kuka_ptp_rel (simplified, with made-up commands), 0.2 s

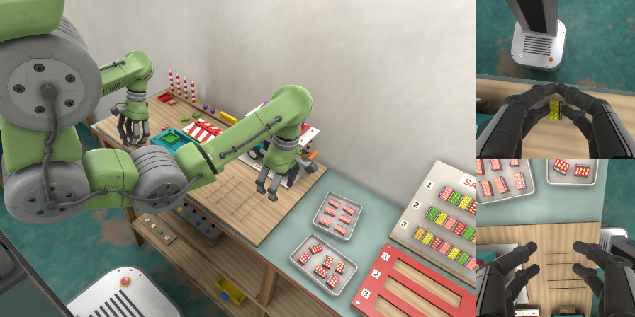R joints 18 -18 67 60 126 141 -73, 463 -322 124, 0 0 -100, -100 -1 0, 50, tips 19 -33 147, 18 33 147, -18 33 147, -18 -33 147. L joints 0 -30 73 47 58 -143 -27, 358 190 38, -34 -4 -94, -11 99 0, 0, tips 18 7 146, 18 -5 146, -18 -15 147, -18 17 147. Torso joints 785. Base. Camera -24 -585 732, 56 46 -69, 66 -75 4

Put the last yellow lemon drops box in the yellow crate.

R: GRIP(50.1)
